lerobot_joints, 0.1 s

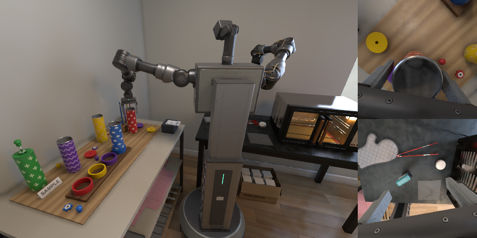R joints 126 38 -130 87 -76 29 133, 564 -386 1185, 0 0 -100, 0 -100 0, 110. L joints -13 108 -22 96 -66 20 113, 253 663 1022, -23 -7 -97, -31 95 0, 91. Torso joints 844. Base. Camera -940 254 1532, 90 2 -43, 2 -100 0
{"right_j1.pos": 125.9, "right_j2.pos": 37.6, "right_j3.pos": -129.9, "right_j4.pos": 86.7, "right_j5.pos": -75.6, "right_j6.pos": 28.5, "right_j7.pos": 132.9, "right_grip.pos": 100, "left_j1.pos": -13.3, "left_j2.pos": 108.3, "left_j3.pos": -22.2, "left_j4.pos": 96.0, "left_j5.pos": -65.7, "left_j6.pos": 20.2, "left_j7.pos": 113.2, "left_grip.pos": 83, "t1.pos": 843.7, "forward.pos": 0.0, "left.pos": 0.0, "turn_left.pos": 0.0}

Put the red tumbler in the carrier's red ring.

{"right_j1.pos": 125.9, "right_j2.pos": 37.5, "right_j3.pos": -129.9, "right_j4.pos": 86.7, "right_j5.pos": -75.6, "right_j6.pos": 28.6, "right_j7.pos": 132.9, "right_grip.pos": 100, "left_j1.pos": -13.4, "left_j2.pos": 108.3, "left_j3.pos": -22.1, "left_j4.pos": 96.0, "left_j5.pos": -65.7, "left_j6.pos": 20.2, "left_j7.pos": 113.2, "left_grip.pos": 61, "t1.pos": 843.6, "forward.pos": 0.0, "left.pos": 0.0, "turn_left.pos": 0.0}
